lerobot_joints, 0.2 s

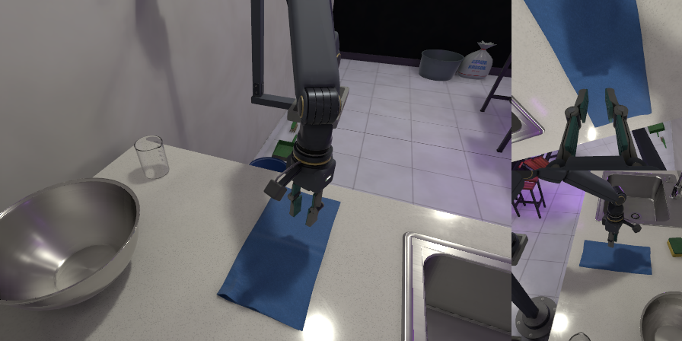R joints 8 39 26 91 -20 54 45, 572 78 989, 1 0 -100, -35 -94 0, 26. Camera 964 140 1413, -72 -30 -63, -38 93 -1
{"j1.pos": 8.1, "j2.pos": 38.5, "j3.pos": 25.8, "j4.pos": 91.1, "j5.pos": -19.9, "j6.pos": 54.3, "j7.pos": 44.7, "grip.pos": 27}

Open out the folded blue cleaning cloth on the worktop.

{"j1.pos": 7.1, "j2.pos": 33.6, "j3.pos": 28.4, "j4.pos": 101.3, "j5.pos": -20.0, "j6.pos": 50.1, "j7.pos": 42.4, "grip.pos": 27}
